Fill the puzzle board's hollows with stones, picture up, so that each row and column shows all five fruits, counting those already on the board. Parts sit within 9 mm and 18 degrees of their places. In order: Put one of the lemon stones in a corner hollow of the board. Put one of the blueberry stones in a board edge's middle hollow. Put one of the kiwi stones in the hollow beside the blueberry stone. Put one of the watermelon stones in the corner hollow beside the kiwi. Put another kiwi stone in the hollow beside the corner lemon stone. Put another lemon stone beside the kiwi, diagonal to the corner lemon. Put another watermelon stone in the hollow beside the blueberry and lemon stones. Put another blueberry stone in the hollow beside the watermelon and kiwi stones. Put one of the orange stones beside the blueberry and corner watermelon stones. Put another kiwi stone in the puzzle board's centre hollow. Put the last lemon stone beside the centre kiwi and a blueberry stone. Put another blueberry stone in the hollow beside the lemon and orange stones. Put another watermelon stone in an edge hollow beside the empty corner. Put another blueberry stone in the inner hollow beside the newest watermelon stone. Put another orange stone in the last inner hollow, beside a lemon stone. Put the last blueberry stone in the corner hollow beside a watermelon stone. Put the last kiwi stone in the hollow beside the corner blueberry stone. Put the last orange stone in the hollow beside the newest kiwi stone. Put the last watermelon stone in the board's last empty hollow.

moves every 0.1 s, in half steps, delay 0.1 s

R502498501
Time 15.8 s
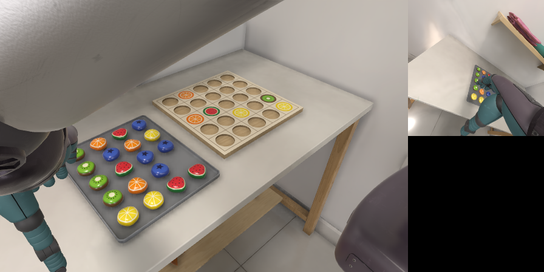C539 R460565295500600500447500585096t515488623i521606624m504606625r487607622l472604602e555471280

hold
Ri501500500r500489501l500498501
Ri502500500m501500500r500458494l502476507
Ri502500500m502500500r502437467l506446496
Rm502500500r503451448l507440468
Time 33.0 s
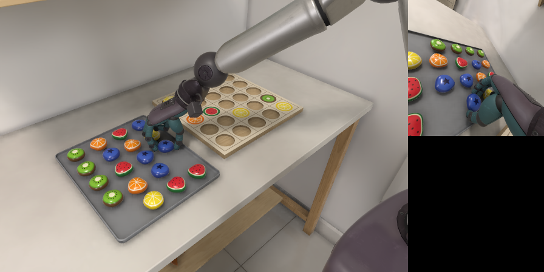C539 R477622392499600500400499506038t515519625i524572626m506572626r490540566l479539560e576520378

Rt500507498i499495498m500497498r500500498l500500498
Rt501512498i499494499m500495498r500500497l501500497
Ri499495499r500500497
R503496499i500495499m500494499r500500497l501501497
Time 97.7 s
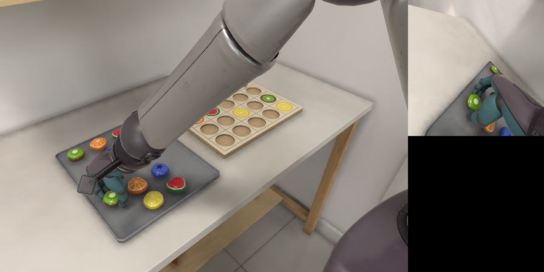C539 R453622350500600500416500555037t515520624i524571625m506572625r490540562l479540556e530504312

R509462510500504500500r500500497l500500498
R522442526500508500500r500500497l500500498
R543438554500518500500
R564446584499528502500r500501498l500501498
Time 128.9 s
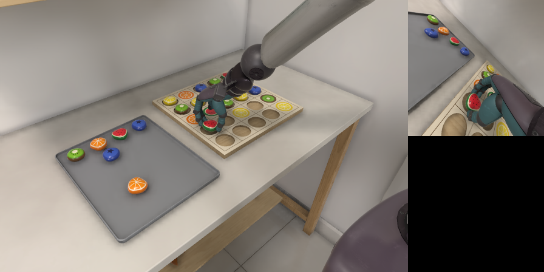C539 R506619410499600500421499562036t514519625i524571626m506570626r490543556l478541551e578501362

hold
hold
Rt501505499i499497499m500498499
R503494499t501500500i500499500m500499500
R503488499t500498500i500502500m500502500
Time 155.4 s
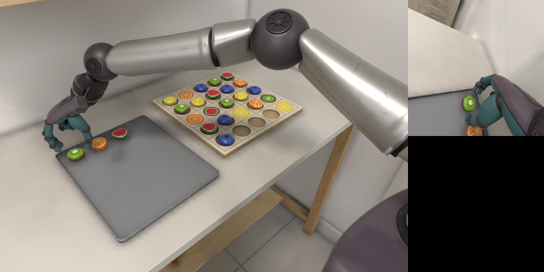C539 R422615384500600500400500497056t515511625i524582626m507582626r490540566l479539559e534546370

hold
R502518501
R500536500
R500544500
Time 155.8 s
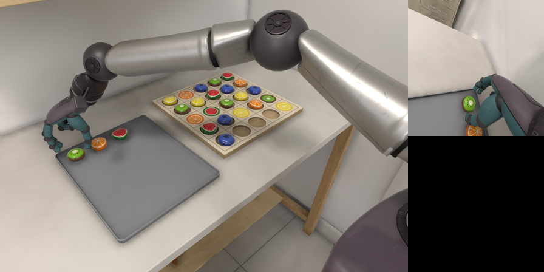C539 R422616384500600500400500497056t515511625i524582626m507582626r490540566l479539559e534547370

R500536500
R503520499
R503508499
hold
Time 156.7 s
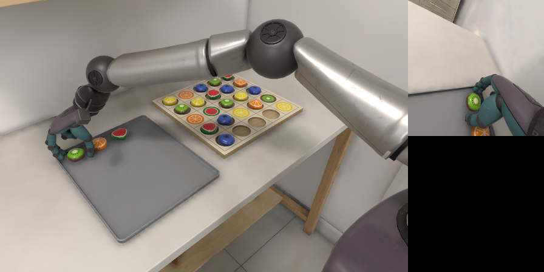C539 R421622384500600500400500497055t515511625i523580626m506581625r490540566l479539559e533549370

Rt500511500i500493500m500489500
Rt500500499i500498500
Rt501504499i500496499m500499499r500500499
Rt501509498i500494498m500497498r500500497l500501498
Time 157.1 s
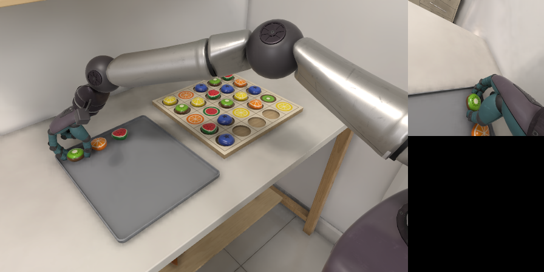C539 R421622384500600500400500497038t515518624i524571626m507571626r490540566l479539559e533549370

Rt501513498i499494498m500496498l501500497
Ri499495499r500500497l501501497
R503494499i499494499m500496499r500500497l501501498
R503482499r500500497l500500498
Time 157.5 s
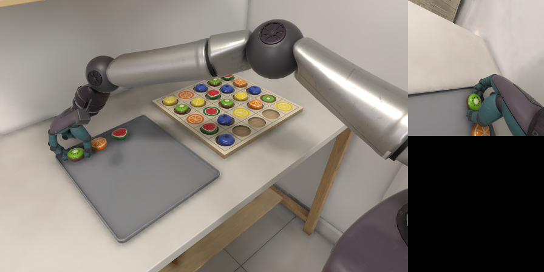C539 R421622384500600500400500497036t515519624i524570625m507571625r490540562l479540556e533549370

R513464501r500500497l500500498
R532444506
R563436514500504500500r500501497l500501498e564442530
R599444522500506500500e593428542
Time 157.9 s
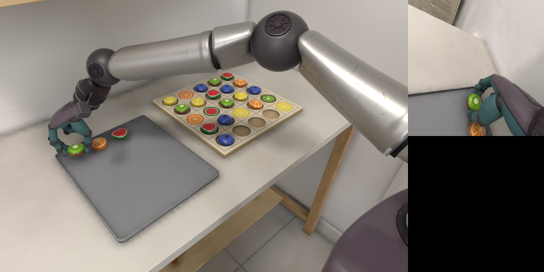C539 R425616385500600500400500497036t515520624i524570625m507571625r490540559l479540553e537543372

R624460528500506500500
R641476530500506500500r499501498l500501498
R645488530500506500500
R647496531500506500500
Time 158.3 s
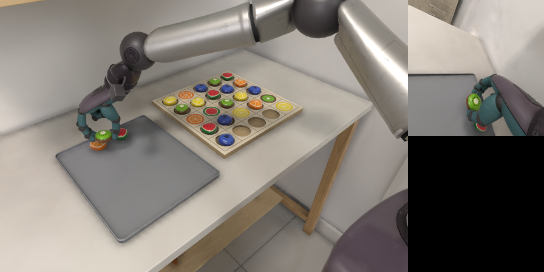C539 R446611389500600500400500501036t515520624i524570625m507571625r490541556l478541551e557531378

R647498531500506500500r500502499
R647498531498508499500
R647498531498508499500e624468508
R646498533
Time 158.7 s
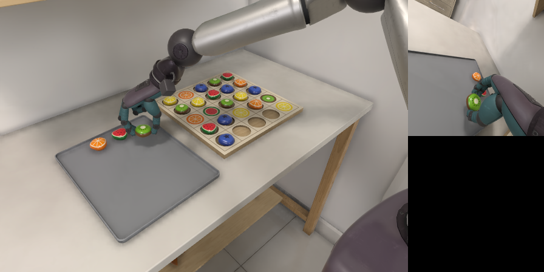C539 R469610394499600500400499505036t515520624i524570625m507571625r490543556l478541551e577523380

R646498533500506500500
R646498533500506500500
R647500531500508500500
R647500531
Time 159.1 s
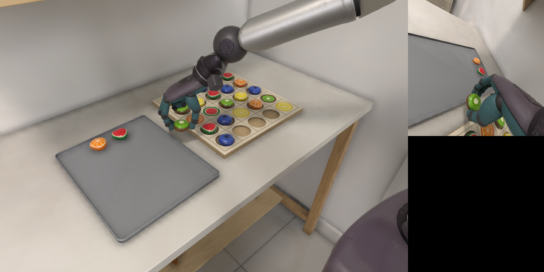C539 R493610400499600501400499509036t515520624i524570625m507571625r490543556l478541551e597519379

R645500530498506499500
R643502531498506499500e623514474
R631506529498506499500e613518472
R613508524501506498500e595520473
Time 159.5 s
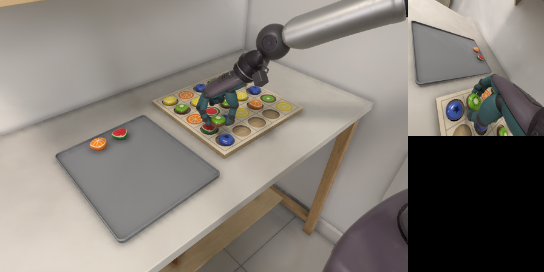C539 R516611405499600500401499512036t515520624i524570625m507571625r490543556l478541551e618520375

R588512518e571518479
R560514511e546514486
R535518505500502500500
R516522502
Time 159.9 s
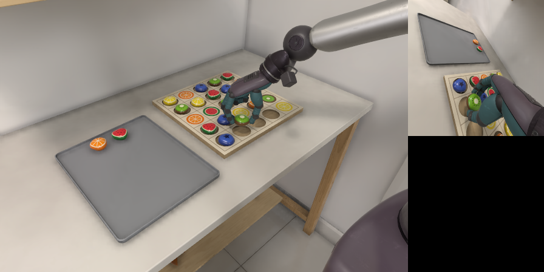C539 R528613408499600500401499514036t515520624i524570625m507571625r490543556l478541551e627523372

R504524500
R500526500
R499522497
R501516498
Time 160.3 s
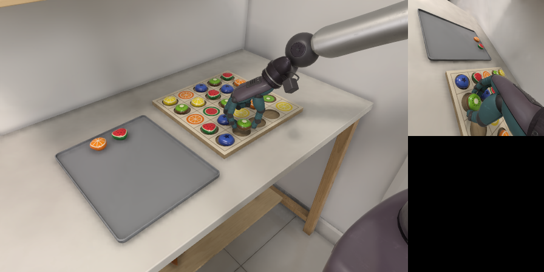C539 R529617408499600500401499515036t515520624i524570625m507571625r490543556l478541551e627524373

R501510498
hold
hold
hold
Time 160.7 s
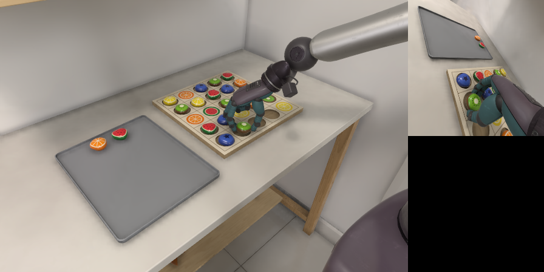C539 R528619408499600500401499515036t515520624i524570625m507571625r490543556l478541551e627525374

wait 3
R499498497
hold
hold
Rt500506499i500497500m500498500
R501494498t500499500i500499500m500499500
R501486498t500498500i500502500m500502500
R496478499t500496500i500504500m500504500
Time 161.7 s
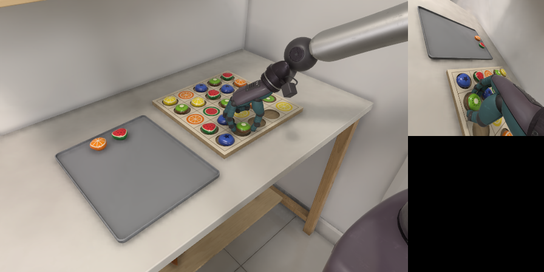C539 R528619408499600500401499515038t515518624i524571625m507571625r490543556l478541551e627525373

R476466495500498500500t500492500i500511500m500511500r500499502l500499501
R449460493500496500500t500494500r500496503l501497503
R413462487500492500500r500499505l501498505
R385472480500490500500r500499504
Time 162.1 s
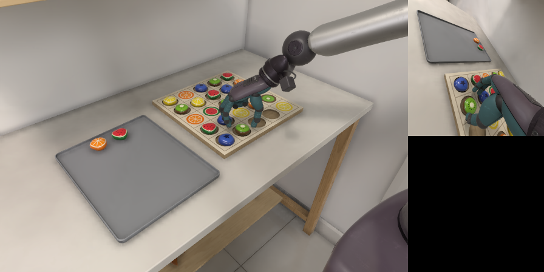C539 R524614407499600500401499513055t515511624i524581625m507582625r490540558l479539553e622522374

R369482478500490500500r500501505l500500502
R361490477500490500500l500500502
R361494477500488500500r500500503e385516536
R359496476500488500500r500500502l500500502e383524533
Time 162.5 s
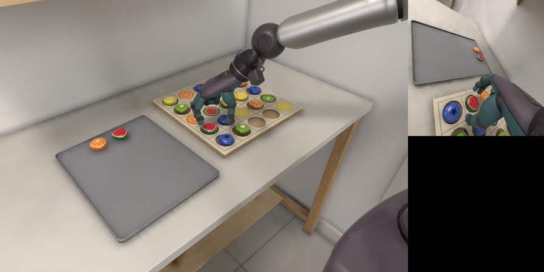C539 R503611404500600500400500508056t515511624i524582625m507582625r490541564l478539557e604522380

R361498477500488500500
R360498479502490501500r500499501l501500502
R361500477502490501500r500499501
R361498477501490503500
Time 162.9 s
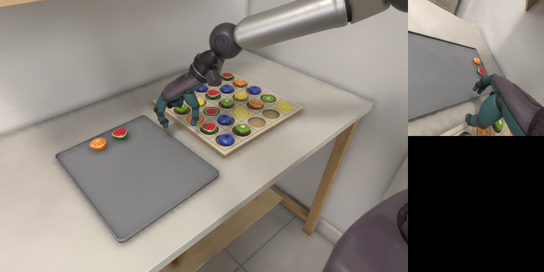C539 R480611401500600500400500501056t515511624i524582625m507582625r490540566l479539559e585527384

R363500477501488503500
R362498479499488502500
R362502479500488500500e376562487
R364504478500490500500e373568479
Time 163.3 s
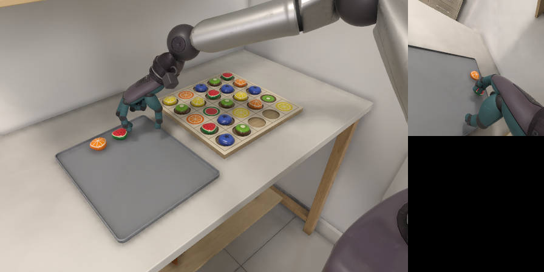C539 R460611398500600500400500495056t515511624i524582625m507582625r490540566l479539559e570532384

R377510479502492501500e384568473
R395514482502492501500
R425518487
R455520493
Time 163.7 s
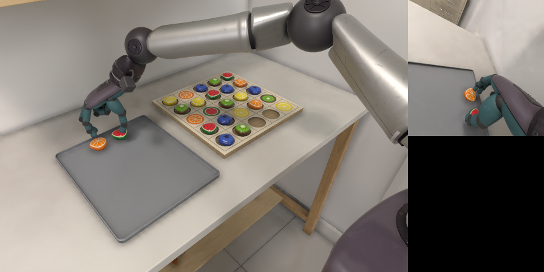C539 R439612395500600500401500490056t515511624i524582625m507582625r490540566l479539559e550543380

R480514496
hold
hold
hold
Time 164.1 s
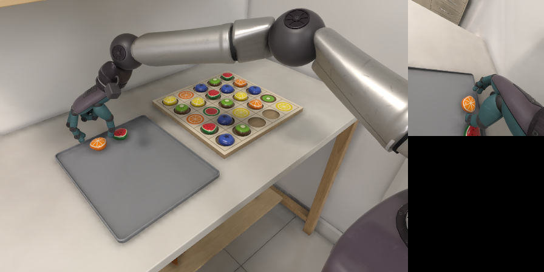C539 R433615394500600500401500488056t515511624i524582625m507582625r490540566l479539559e544547378

R501518498
R500534500499500502500
R500544500
R502534501
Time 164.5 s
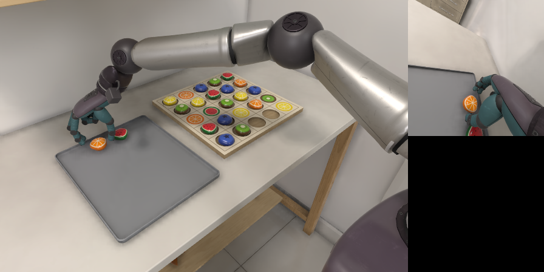C539 R432620394500600500401500489056t515511624i524582625m507582625r490540566l479539559e543550378

R503520499
R503508499
hold
Rt500501500
hold
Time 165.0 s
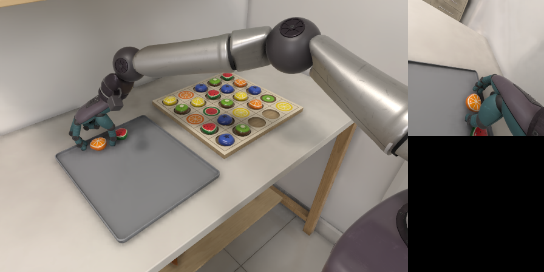C539 R432622394499600500401499489056t515511624i524582625m507582625r490540566l479539559e543551378

Rm499500500
Rt500512500i500488500m499488500
Rm500488500
Rt500512500i500493500m500489500
Rt500504500i500496500
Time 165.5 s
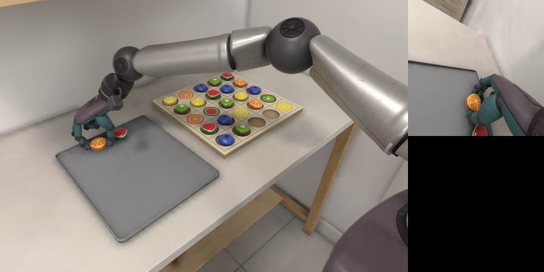C539 R432622394500600500401500489039t515518625i524572626m506572625r490540566l479539559e543551378

Rt500502499i499498499m500499499
Rt501506499i499496499m500498499r500500498l500500498
Rt501511498i499495499m500496498r500500497
Rr500500497l501500497
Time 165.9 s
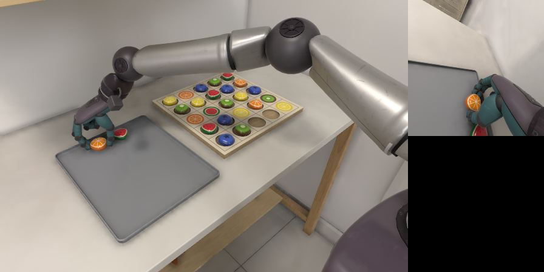C539 R432622394500600500401500489037t515519624i523570625m506571625r490540564l479539558e543551378

R503494499t501513498i500494499m500495499r500500497
R503484499t501512498r500500497l501501497
R513466501500502500500r500500497
R532444506500506500500r500500497l500500498
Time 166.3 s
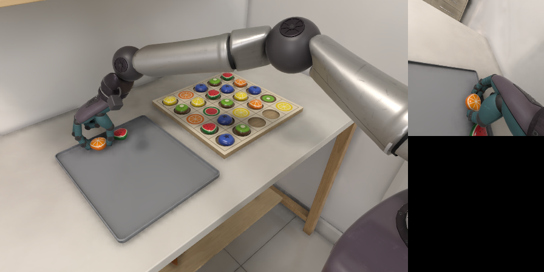C539 R433621394500600500401500489036t515519624i524570625m506570625r490540561l479540555e544550378

R563436514500514500500r500500497l500500498
R599444522499524502500
R625462526500532500500e614402517
R641478530500536500500r499501499l500501499
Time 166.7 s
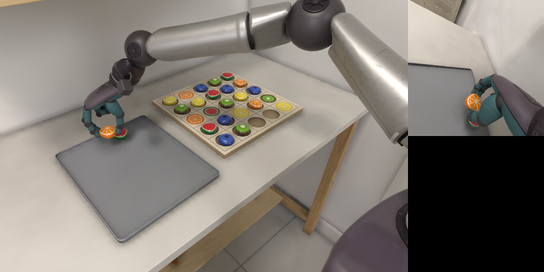C539 R442612396499600500400499497036t515520624i524570625m506570625r491540558l479540553e551541380

R647490531500536500500
R647496531500536500500
R647498531500538500500r500501499l500501499
R647498531498538499500
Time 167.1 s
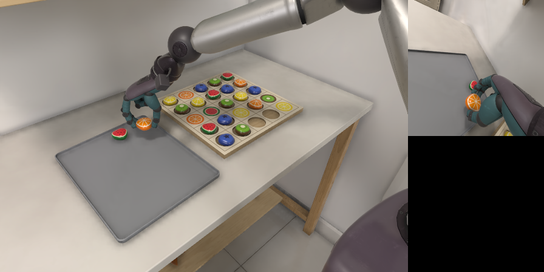C539 R469611402499600501402499520036t515520624i524570625m506570625r490541557l478541552e574521379

R647498531498538499500
R646500533498536499500r500502499
R646500533500536500500
R646500533501536498500
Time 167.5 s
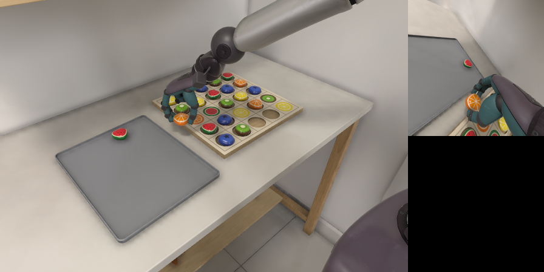C539 R492611407499600500408499540036t515520624i524570625m506570625r490543556l478542551e586508371

R647498531501538498500
R645498530501538498500
R645500530500538500500
R643502531500536500500
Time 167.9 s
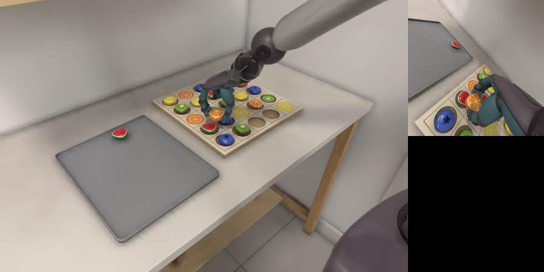C539 R516611413499600501419499559036t515520624i524570625m506570625r490543556l478542551e594500362

R631506529498534499500
R613510524498528499500
R588512518500522500500
R560514511500514500500
